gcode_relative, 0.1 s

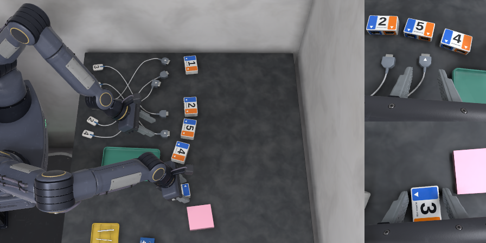R 618 -270 20, 43 0 -90, 0 -100 0, 57. L 540 -43 55, 66 -12 -74, -17 -98 0, 42. Camera 529 -966 1662, 6 50 -86, 99 -14 -1

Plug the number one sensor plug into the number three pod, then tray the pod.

T1 G91 G1 X0.9 Y-0.1 Z0.6 A0.0 B4.2 C0.0 S57.4
